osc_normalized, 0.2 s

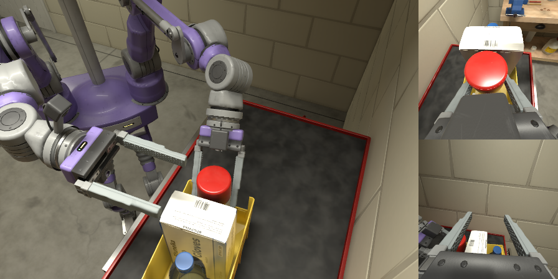R 708 125 337, 63 78 -9, 78 -63 0, 75. L 655 212 164, 61 -36 -71, -50 -86 0, 65. Camera 957 115 699, -63 19 -75, 32 95 -3

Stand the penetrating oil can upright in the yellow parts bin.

[0.000, 0.000, 0.000, 0.000, 0.000, 0.000, -0.88, -0.004, -0.001, -0.150, 0.000, 0.000, 0.000, -0.30]
